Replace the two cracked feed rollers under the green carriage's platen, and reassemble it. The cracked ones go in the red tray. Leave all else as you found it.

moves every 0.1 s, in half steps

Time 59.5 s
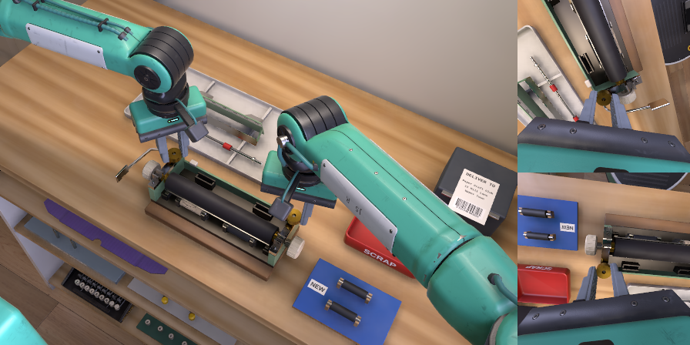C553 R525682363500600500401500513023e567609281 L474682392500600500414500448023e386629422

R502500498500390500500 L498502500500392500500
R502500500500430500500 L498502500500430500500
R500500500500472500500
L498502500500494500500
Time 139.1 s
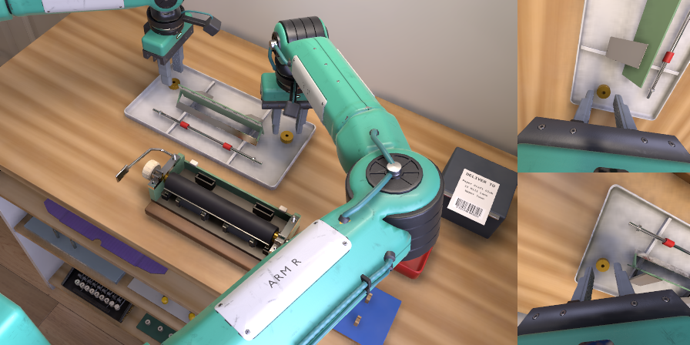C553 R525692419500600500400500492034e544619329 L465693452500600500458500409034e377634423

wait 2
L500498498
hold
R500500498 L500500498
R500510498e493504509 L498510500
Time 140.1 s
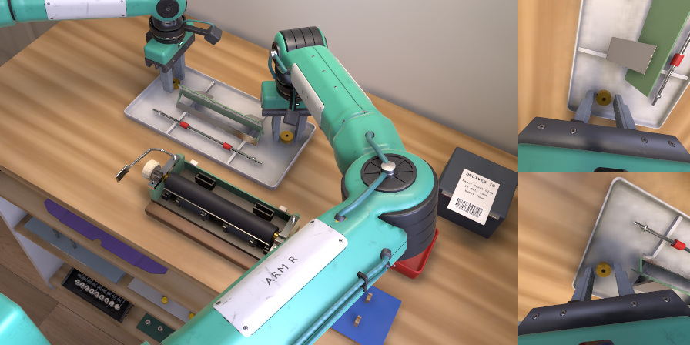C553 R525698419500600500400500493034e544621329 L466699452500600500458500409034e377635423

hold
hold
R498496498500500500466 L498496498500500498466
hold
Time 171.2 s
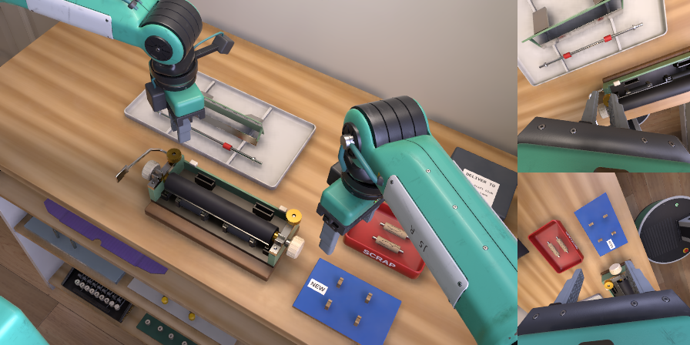C553 R543660343500600501426500433070e566598252 L477674399500600500555500417018e386612420

R539474453 L509504525502420500500e506492497
R520484474 L509504525502420500500e508496497
L509506525500418500500e510500497
L509506525500418500500e508498497
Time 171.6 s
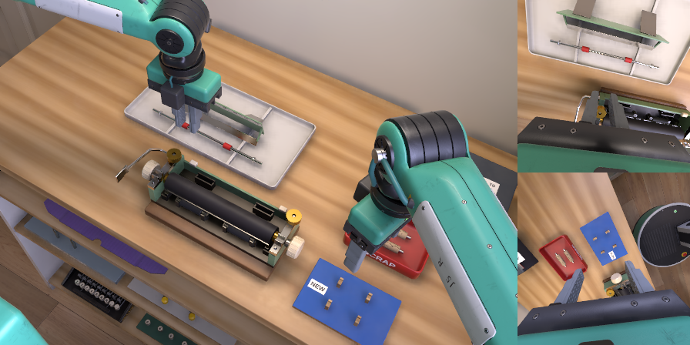C553 R548657336500600501426500433070e566601245 L479676404500600500593500463018e388610420

L509504525500420500500
L509504523502418500500
L507506521502418500500
L507508521500420500500e508498497
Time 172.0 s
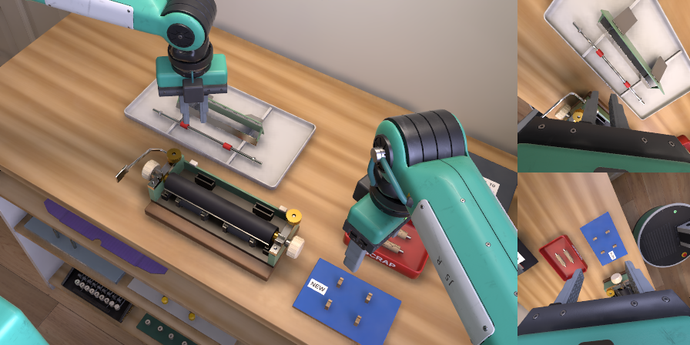C553 R548657336500600500426500433070e566601245 L482677409500600500598500522018e390610419

L505510521500420500500e513496496
L506510519500418500500e508500497
L506512515500420500500e512508498
L508524519500432500500e514514498
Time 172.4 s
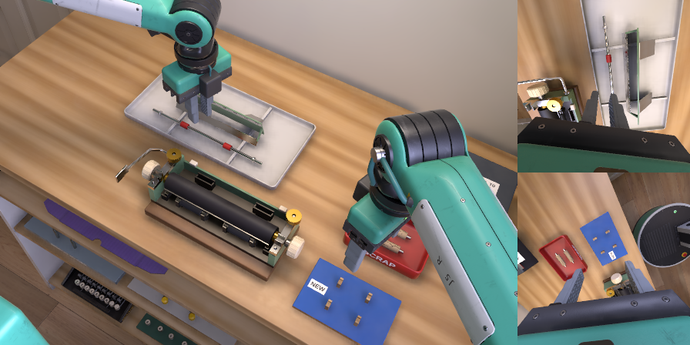C553 R548657336500600500426500433070e566601245 L483680414500600499569500572018e391610419

L507538521502448500500e514520498
L504548517502470500500e512528500
L501548508e512528500
L500530502e508518499
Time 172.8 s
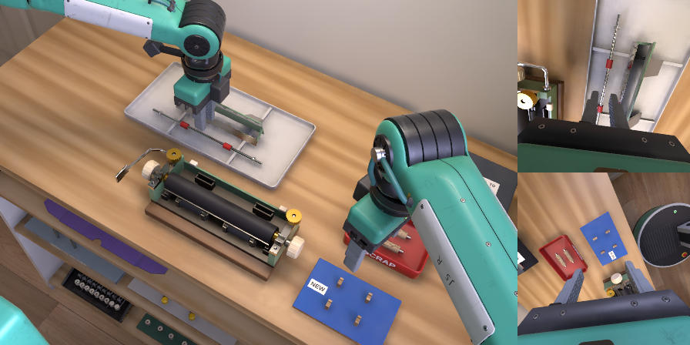C553 R548657337500600500426500433070e566601245 L485689417500600500549500587018e394615419

Le506508499
L496498497500500498500
hold
hold
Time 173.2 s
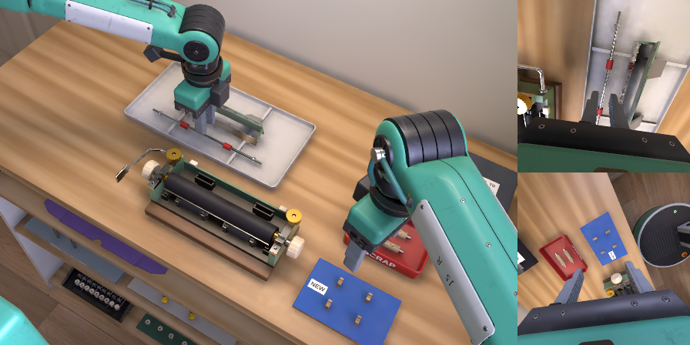C553 R548657336500600500426500433070e566601245 L485691417500600500549500587018e394615419

L498498500
hold
L498498500
L498498502
hold
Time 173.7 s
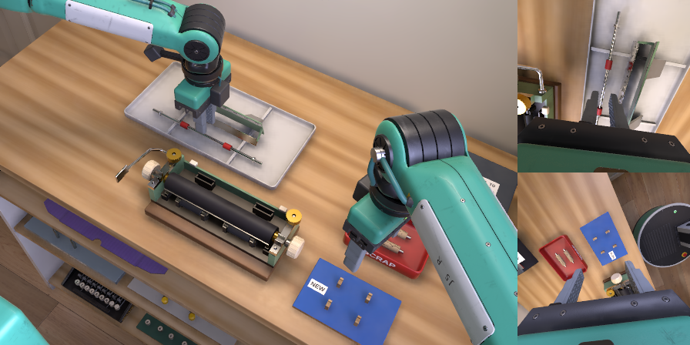C553 R548657336500600500426500433070e566601245 L485691417500600500549500587018e394615419

hold
hold
L498514498
L498532498
L498540498
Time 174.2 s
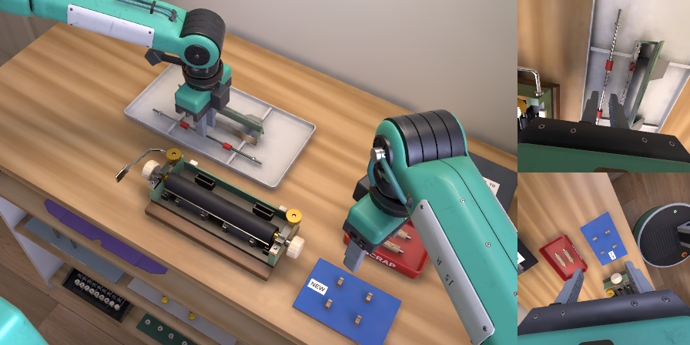C553 R548657336500600500426500433070e566601245 L485693417500600500549500587018e394617419

L498536500
L498520500
hold
L496498497
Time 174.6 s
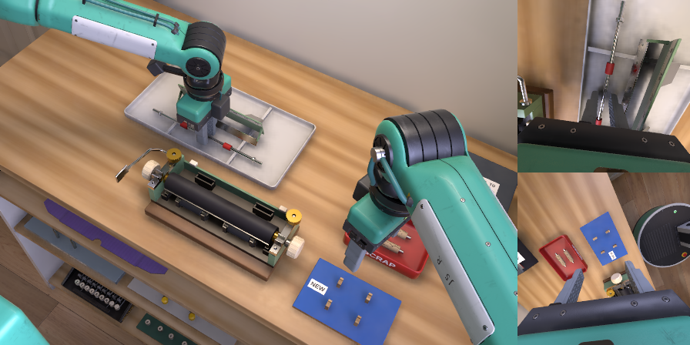C553 R548657337500600500426500433070e566601245 L485699417500600500549500587018e395620419

L496498497500502500481
hold
hold
L498498500
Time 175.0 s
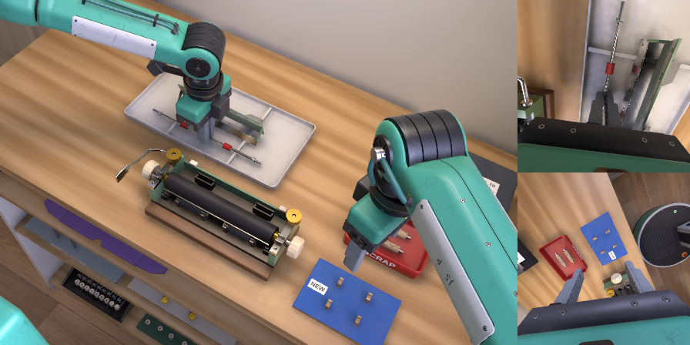C553 R548657337500600500426500433070e566601245 L485699417500600500550500587005e395621419

L498494500
L498470500e500480498
L498442498
L499416494
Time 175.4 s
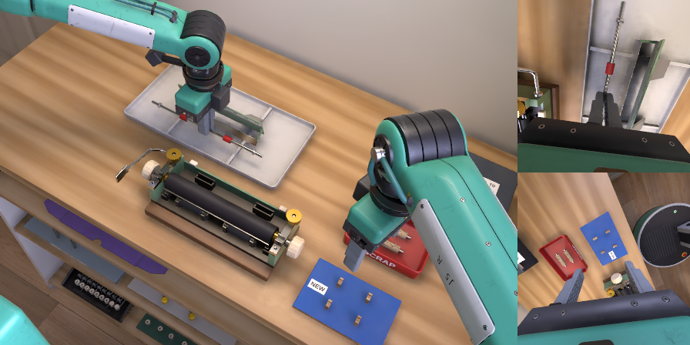C553 R548657337500600500426500433070e566601245 L485693417500600500550500587005e394617419

L500408482
L504418456506500497500e501450492
L510440429513500492500e510446487
L514468409517500490500
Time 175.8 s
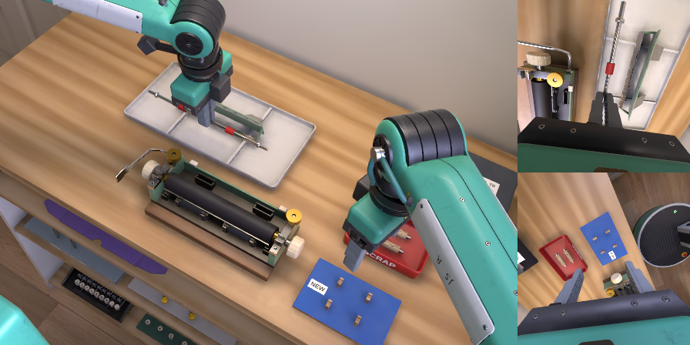C553 R548657337500600500426500433070e566601245 L487676406504600507550492586005e394606417

L516490399517498490500
L516500395517498490500
L516500395517500490500
L514500395518500488500e557472465
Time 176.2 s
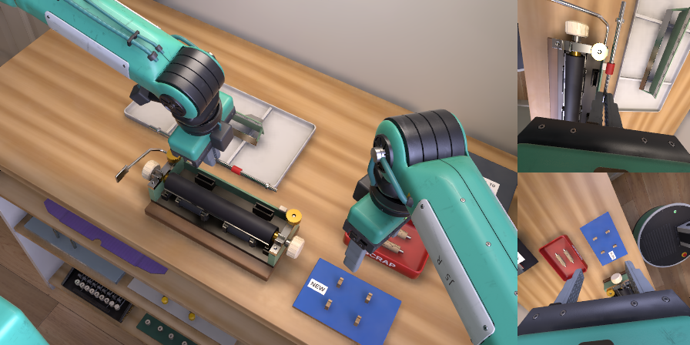C553 R548657337500600500426500433070e566601245 L491676384511597520548477585005e402600413

L514498399518500488500
L511498415515500492500
L508498437511500495500
L503500466504500497500
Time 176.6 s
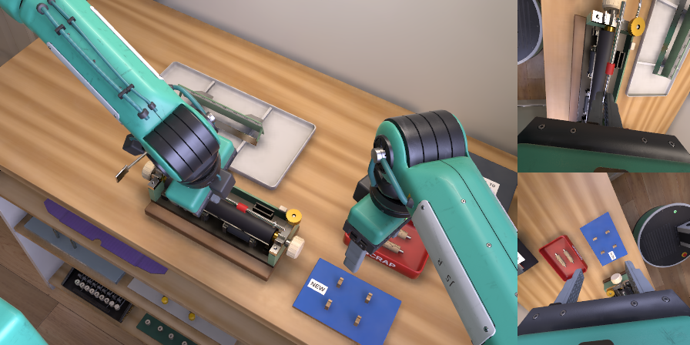C553 R548657336500600500426500433070e566601245 L494676368516594530546466582005e413595405

hold
hold
hold
L498508500502500502500
